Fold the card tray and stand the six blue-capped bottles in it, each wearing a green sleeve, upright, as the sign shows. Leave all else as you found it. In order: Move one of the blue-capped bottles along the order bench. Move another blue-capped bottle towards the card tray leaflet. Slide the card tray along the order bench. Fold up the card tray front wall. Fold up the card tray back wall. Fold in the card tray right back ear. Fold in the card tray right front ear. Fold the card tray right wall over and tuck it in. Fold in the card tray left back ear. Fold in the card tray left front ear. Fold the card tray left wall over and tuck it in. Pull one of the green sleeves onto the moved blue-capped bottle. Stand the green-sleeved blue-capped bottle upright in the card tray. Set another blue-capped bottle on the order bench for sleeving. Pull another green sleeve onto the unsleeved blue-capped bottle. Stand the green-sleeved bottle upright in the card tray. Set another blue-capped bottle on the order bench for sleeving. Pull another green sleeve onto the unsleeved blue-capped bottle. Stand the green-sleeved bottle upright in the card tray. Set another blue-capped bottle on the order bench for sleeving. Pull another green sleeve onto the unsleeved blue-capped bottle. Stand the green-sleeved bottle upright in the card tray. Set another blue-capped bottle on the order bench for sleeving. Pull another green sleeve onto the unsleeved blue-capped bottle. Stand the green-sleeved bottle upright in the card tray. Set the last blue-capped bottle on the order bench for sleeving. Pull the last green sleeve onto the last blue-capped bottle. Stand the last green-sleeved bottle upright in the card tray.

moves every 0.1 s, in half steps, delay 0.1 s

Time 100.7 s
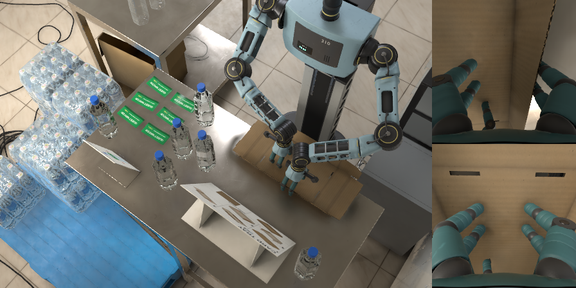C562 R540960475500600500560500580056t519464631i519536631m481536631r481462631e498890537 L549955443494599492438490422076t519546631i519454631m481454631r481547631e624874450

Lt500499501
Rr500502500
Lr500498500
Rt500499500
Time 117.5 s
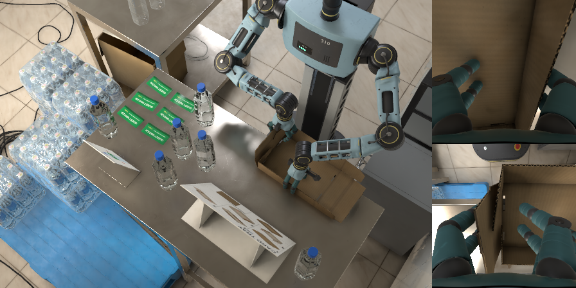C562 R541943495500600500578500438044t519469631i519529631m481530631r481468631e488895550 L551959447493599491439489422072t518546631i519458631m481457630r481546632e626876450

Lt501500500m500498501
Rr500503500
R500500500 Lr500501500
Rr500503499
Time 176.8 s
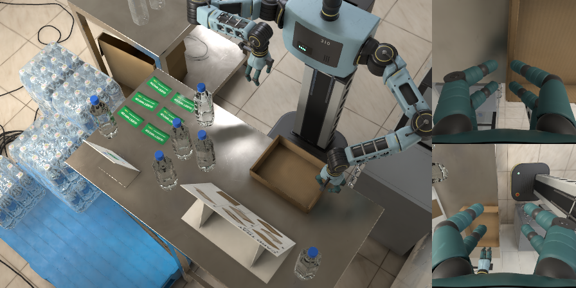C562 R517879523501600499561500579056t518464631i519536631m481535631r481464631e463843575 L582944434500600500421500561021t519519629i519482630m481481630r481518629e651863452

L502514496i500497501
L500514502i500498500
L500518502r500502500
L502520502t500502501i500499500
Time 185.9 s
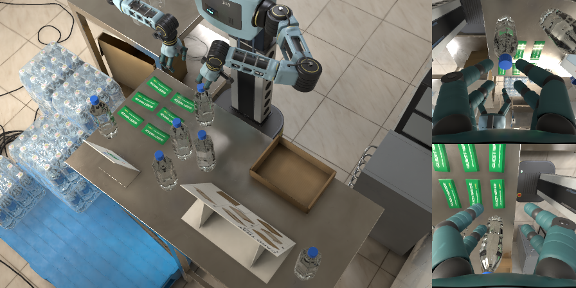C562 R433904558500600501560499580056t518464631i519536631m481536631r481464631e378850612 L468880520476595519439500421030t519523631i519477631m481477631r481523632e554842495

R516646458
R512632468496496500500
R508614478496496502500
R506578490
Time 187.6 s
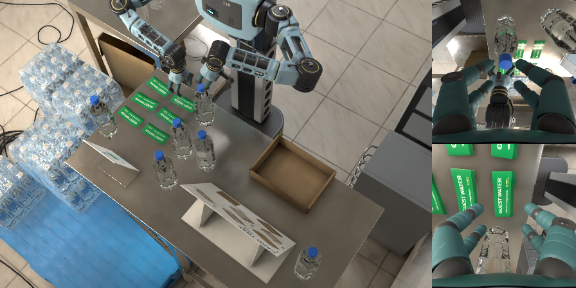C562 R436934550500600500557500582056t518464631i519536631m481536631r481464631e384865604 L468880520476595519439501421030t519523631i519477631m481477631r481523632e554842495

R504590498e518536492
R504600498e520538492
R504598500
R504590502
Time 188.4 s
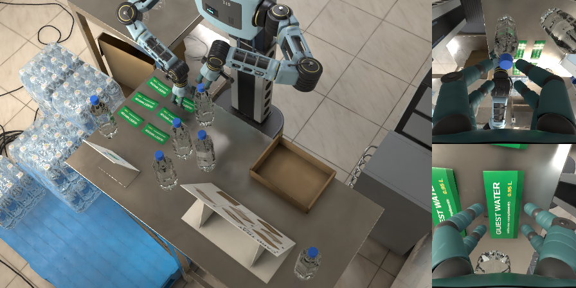C562 R437958550500600501557500582056t518464631i519536631m481536631r481464631e389875602 L468880520476595519439500421030t519523631i519477631m481477631r481523632e555841495

R500518502t500506499i500491499m500491499r500509499
Rt500503500i500497500m500498500r500503500
Rt500509499i500487498m500487498r500513498
R502500506t500499500i500501500m500502500r500499500
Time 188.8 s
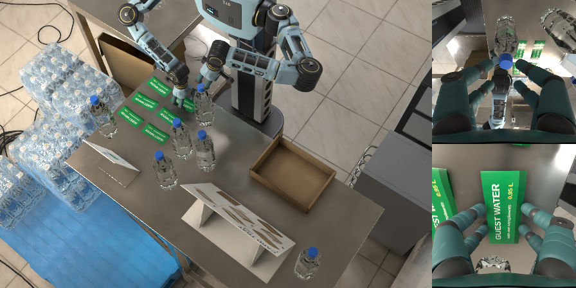C562 R437961550500600500557500582048t518468631i519532631m481531631r481469631e390876602 L468880520476595519439501421030t519523631i519477631m481477631r481523632e554841495

R516500524498504498500t500498500
R530500542498508498500
R534500546500510500500m500504500
R528500538500512500500i500502500m500502500
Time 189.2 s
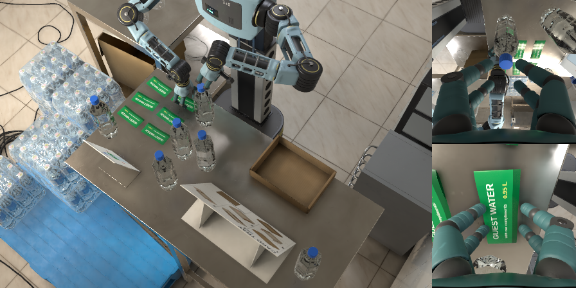C562 R440961554500600500560500580048t518467631i519531631m481532631r481468631e389877604 L468880520476595519439501421030t519523631i519477631m481477631r481523632e554841495

R518500524500538500500i500502500
R510500512500570500500i500502500
R504500506500596500500
R502500504500610500500
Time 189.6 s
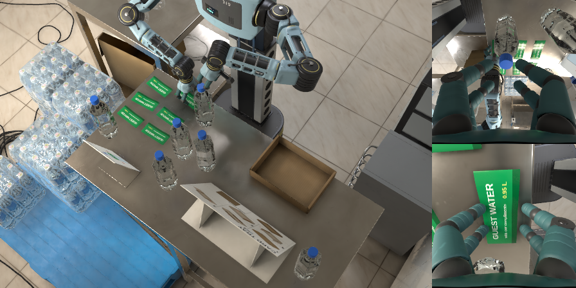C562 R442961557500600500575500566050t518467631i519533631m481533631r481468631e389879605 L468880520476595519439501421030t519523631i519477631m481477631r481523632e554841495

R500500504500616500500
R500500502500618500500e508526518
R500500502500618500500
R500500502500618500500
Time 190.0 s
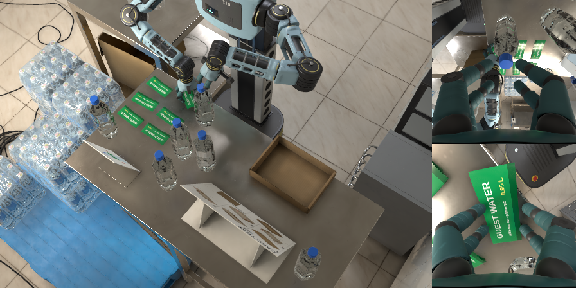C562 R442961557500600500600500502050t518467631i519533631m481533631r481468631e391884609 L468880520476595519439501421030t519523631i519477631m481477631r481523632e554842495

R500500502500616500500
R498500504500612500500
R484500516498584500500
R468500528498552500500
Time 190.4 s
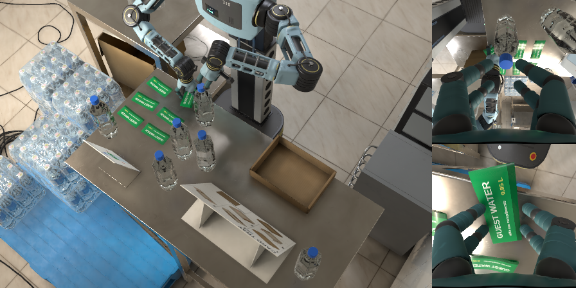C562 R442961557500600500587500451050t518467631i519533631m481533631r481468631e392888612 L468880520476595519439501421030t519523631i519477631m481477631r481523632e554842495

R454500538498526500500
R450500542500512500500
R460500532
R478496520t500498500i500502500m500502500r500497500
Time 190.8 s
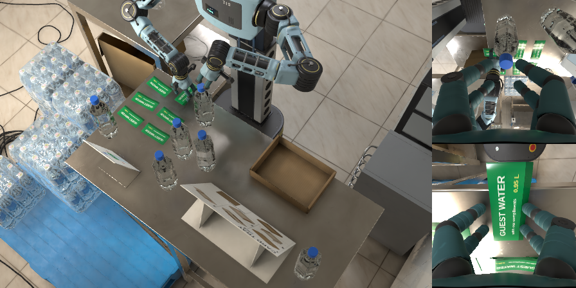C562 R435961562500600500578500437050t518467631i519533631m481533631r481468631e390888619 L468880520476595519439501421030t519523631i519477631m481477631r481523632e554842495

R490478508t500497500
R498458504
R500442502t500499500
R502436504500494500500t500505500i500495500m500495500r500505500
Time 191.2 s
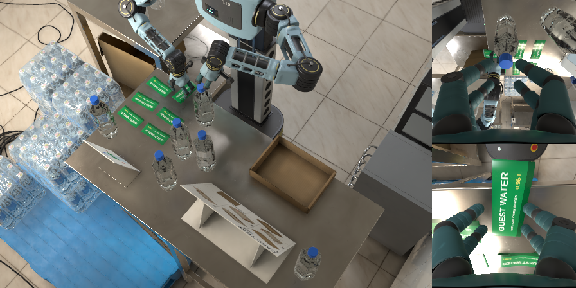C562 R433957563500600500577500437054t518464631i519535631m481535631r481465631e388886622 L468880520476595519439501421030t519523631i519477631m481477631r481523632e554842495

R508442510500456500500e482468492
R512450518500412500500t500505500
R518458524500376500500t500501500i500499500m500499500r500501500
R520462528500360500500t500508499i500489498m500488498r500511498
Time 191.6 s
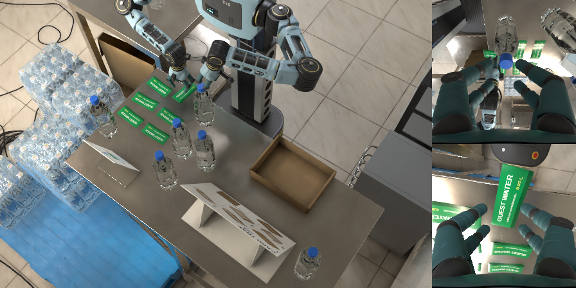C562 R434948565500600499591500458045t518470631i519531631m481531631r481470631e385881622 L468880520476595519439501421030t519523631i519477631m481477631r481523632e554842495

R522462528500354500500t500502500i500498500m500497500r500502500
R522464528502350500500t500508499i500489498m500489498r500511498
R522464528502350502500t500498501i500503501m500503501r500497501
R520466528502356502500i500503501
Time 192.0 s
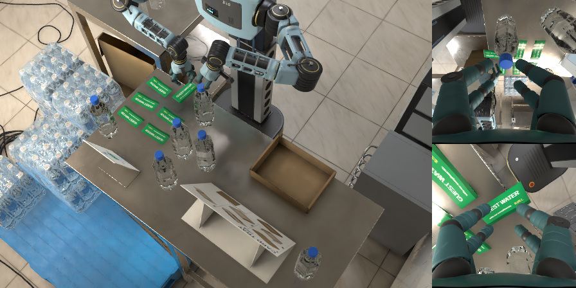C562 R438942569500600499590500543032t518476631i519523630m481523630r481477630e382874620 L468880520476595519439501421030t519523631i519477631m481477631r481523632e554841495

R516474522500394500500
R510484514500438500500
hold
hold
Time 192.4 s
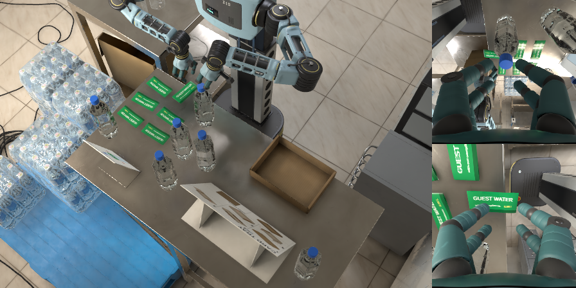C562 R440939572500600499562500578039t518472631i519528631m481527631r481472631e381871618 L468880520476595519439501421030t519523631i519477631m481477631r481523632e554841495

hold
hold
R514516514482502518500t500506499i500495500m500495500r500504500
R530532526462506534500
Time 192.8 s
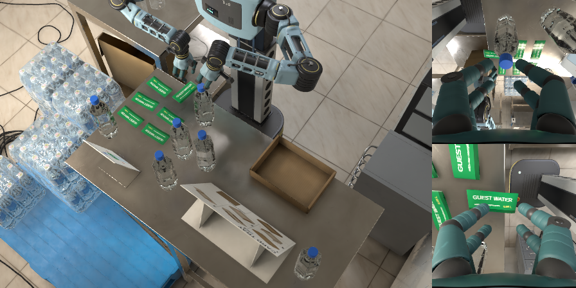C562 R440939572500600499561501579039t518472631i519528631m481527631r481472631e381871618 L468880520476595519439501421030t519523631i519477631m481477631r481523632e554841495

R544544538444508548500i500495500m500495500r500504500
R552546540436510552500t500504500i500495500m500495500r500504500e564588450
R556546540432510554500t500504500i500496500m500496500r500504500
R556546538430508554500r500504500
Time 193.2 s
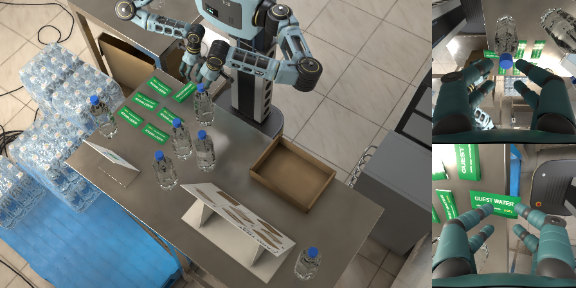C562 R445946576475594475559535573026t518479631i519521631m481521631r481477631e385879614 L468880520476595519439501421030t519523631i519477631m481477631r481523632e554841495

R544546530432506552500t500501500i500497499m500496499e610610472
R534544520434504550500t500501500i500496499m500496499r500503499e602616548
R520542516438502550500i500498500m500498500r500502500e592608594
R512542516442500550500t500501500i500498500m500498500r500502500e588594614
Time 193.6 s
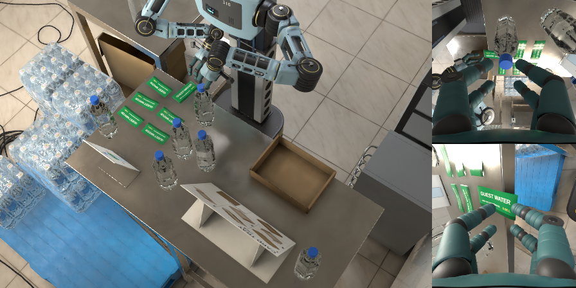C562 R451954579449566444545575548020t518481631i519517630m481517630r481481630e405900614 L468880520476595519439501421030t519523631i519477631m481477631r481523632e554841495

R508544518444500552500t500499501i500502501m500502501r500500501e586572600
R506546516446498552500e588558582
R506546514446498552500e596548566
R506544512448498548500e596538552
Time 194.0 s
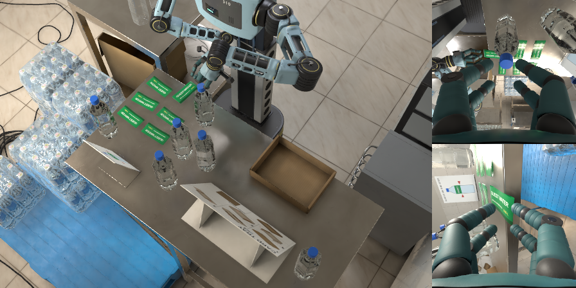C562 R451959580437536432524593526022t518481631i519518631m481518631r481481631e415909625 L468880520476595519439501421030t519523631i519477631m481477631r481523632e554841495

R506532510462498536500e576526536
R504520506e544514522
R494508496e514504516
R482504486e494498516
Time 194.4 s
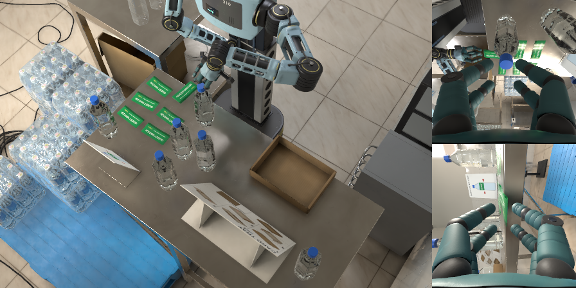C562 R452963581433509427506600507022t518480632i519519631m481518631r481481631e427914632 L468880520476595519439501421030t519523631i519477631m481477631r481523632e554842495

R474500476e488496518
R472500474t500506500i500495500m500494500r500506500e486496520
R480498480e490496516
Rt500506500i500495500r500506500
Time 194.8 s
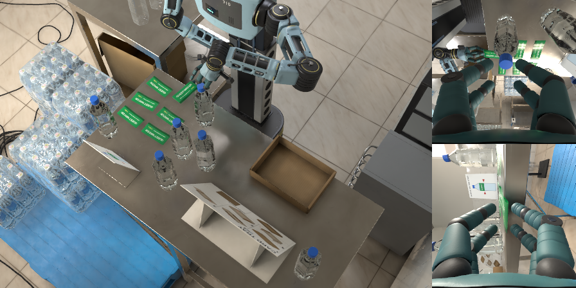C562 R448963577433509427506600507018t518483632i519517631m481516631r481483631e426914634 L468880520476595519439501421030t519523631i519477631m481477631r481523632e554842495

Rt500506500i500495500m500494500r500506500
Rt500506500i500495500m500494500r500506500
R500500502t500506500i500495500m500494500r500506500
Rt500506500i500495500m500494500r500506500
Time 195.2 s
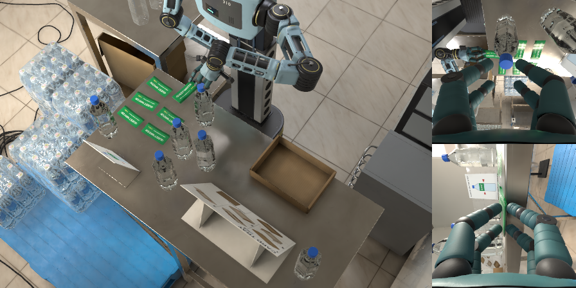C562 R447963576433509426506600507004t518491632i519511631m481509631r481490631e426913636 L468880520476595519439500421030t519523631i519477631m481477631r481523632e554841495

Rt500506500i500495500m500494500r500506500
Rt500507499i500495499m500494499r500506499
Ri500493499m500493499r500508499
Rt500505498i500495498m500494498r500506498
Rt500506497i500492497m500492496r500508496
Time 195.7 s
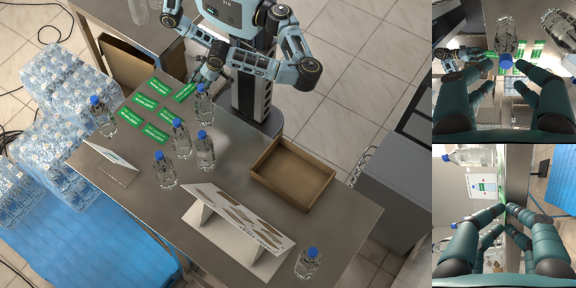C562 R447963576433509426506600507000t518495633i519510633m481508633r481492633e426914636 L468880520476595519439501421030t519523631i519477631m481477631r481523632e554841495

Rt500507497m500491496r500509496
hold
hold
hold
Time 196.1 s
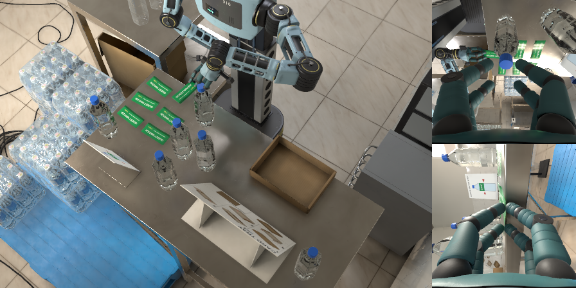C562 R447963576433509426506600507000t518495633i519510633m481507633r481492633e426914636 L468880520476595519439501421030t519523631i519477631m481477631r481523632e554841495

hold
hold
hold
hold
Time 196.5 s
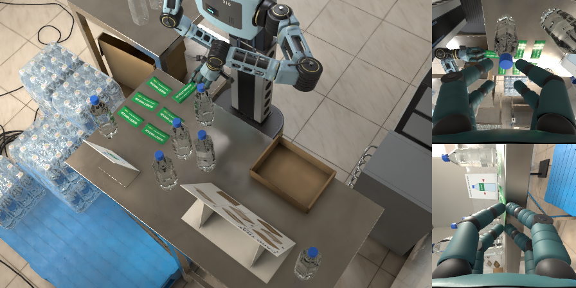C562 R447963576433509426506600507000t518495633i519510633m481507633r481492633e426914636 L468880520476595519439501421030t519523631i519477631m481477631r481523632e554841495

hold
hold
hold
hold
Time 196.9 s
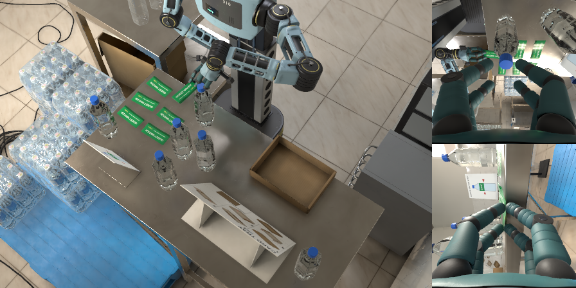C562 R447963576433509426506600507000t518495633i519510633m481507633r481492633e426914636 L468880520476595519439501421030t519523631i519477631m481477631r481523632e554841495

hold
hold
hold
hold
hold
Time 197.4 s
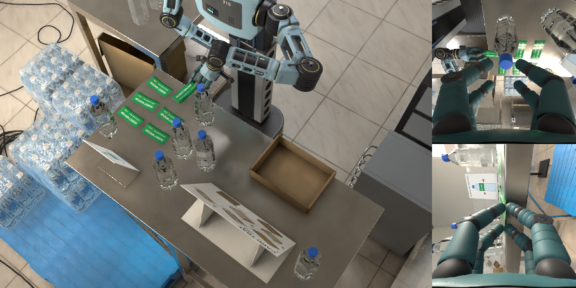C562 R447963576433509426506600507000t518495633i519510633m481507633r481492633e426914636 L468880520476595519439501421030t519523631i519477631m481477631r481523632e554841495

hold
hold
hold
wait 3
R500490502506500494500e486496514 L504506500508498512500t500495500i500504500m500505500r500494500
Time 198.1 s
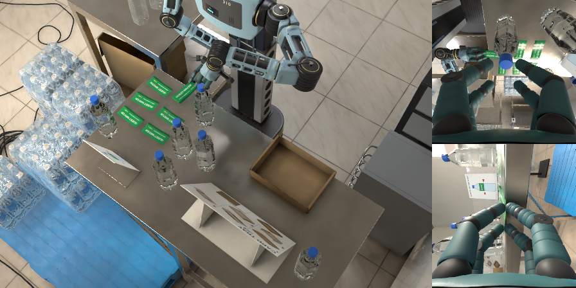C562 R447963576433509426506600507000t518495633i519510633m481507633r481492633e426914636 L468880520476595519439501421030t519523631i519477631m481477631r481523632e554841495

R500480502514500486500e474492530 L506512496516498524500
R500470500520500482500e466486544 L510518494524498532500t500494500i500505500m500505500r500494500
R498464500524500478500e466484550 L512520494528500536500t500494500i500504500m500505500r500494500
R494456496530500472500 L510522494528500536500t500494500i500504500m500505500r500494500
